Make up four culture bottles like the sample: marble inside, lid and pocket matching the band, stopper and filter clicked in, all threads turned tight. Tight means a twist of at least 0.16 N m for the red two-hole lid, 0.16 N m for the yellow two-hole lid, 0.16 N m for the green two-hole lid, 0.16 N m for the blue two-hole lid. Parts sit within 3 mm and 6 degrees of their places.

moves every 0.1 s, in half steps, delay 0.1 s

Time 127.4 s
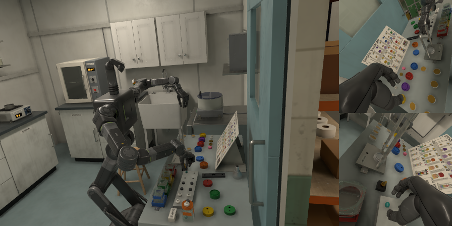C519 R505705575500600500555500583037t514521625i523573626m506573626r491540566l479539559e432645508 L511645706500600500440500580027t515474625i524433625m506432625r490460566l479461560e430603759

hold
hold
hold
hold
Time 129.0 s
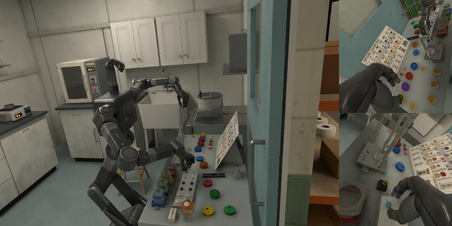C519 R505708575500600500555500583029t515525625i523568626m506569626r491540566l479539559e432646509 L511645706500600500440500580027t515474625i524433625m506432625r490460566l479461560e430603759

R500524498t500505499i500493499m500494499
R498518498t500505500i500493500m500494500
Rt500503500
R500502498t500503500i500495500m500496500
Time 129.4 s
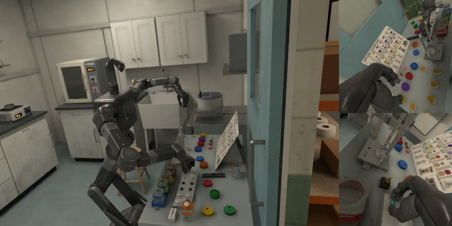C519 R505712575500600500555500583016t515531624i523560626m506562625r491540566l479539559e432647510 L511645706500600500440500580027t515474625i524433625m506432625r490460566l479461560e430603759

Rt500498500i500493500m500495500
Rm500495500
Ri500493500m500495500
R498502498i500499499m500495500
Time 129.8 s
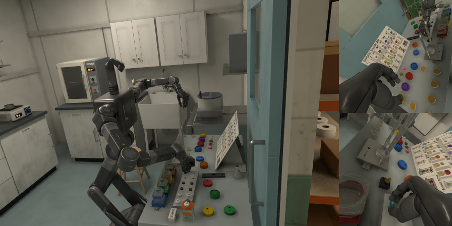C519 R505712576500600500555500583012t515529625i524555626m506557626r491540566l479539559e432647510 L511645706500600500440500580027t515474625i524433625m506432625r490460566l479461560e430603759

Rm500495500
Rt500504499i499495498m500499499
Rt500509498i499493498m500499498r499500499l500500499
R498500496t501512497i499492498m500498498r500500497l501500497
